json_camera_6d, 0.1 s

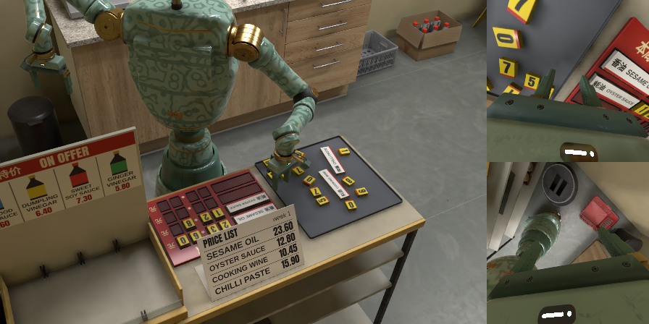R -654 -256 1780, -2 73 68, -97 -17 15, 110. L 131 73 1813, -3 73 68, -71 46 -53, 48. Base. Camera 2140, 3 -73 -68
{"right": {"position": [-0.654, -0.256, 1.780], "rotation": [-0.224, 0.659, -0.718, -0.974, -0.170, 0.148], "gripper": 0.110}, "left": {"position": [0.131, 0.073, 1.813], "rotation": [0.700, 0.500, -0.510, -0.714, 0.460, -0.528], "gripper": 0.048}, "base": [0.000, 0.000, 0.000]}

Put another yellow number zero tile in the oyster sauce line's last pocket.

{"right": {"position": [-0.654, -0.256, 1.780], "rotation": [-0.224, 0.659, -0.718, -0.974, -0.171, 0.147], "gripper": 0.110}, "left": {"position": [0.187, 0.054, 1.836], "rotation": [0.739, 0.468, -0.484, -0.673, 0.493, -0.551], "gripper": 0.048}, "base": [0.000, 0.000, 0.000]}
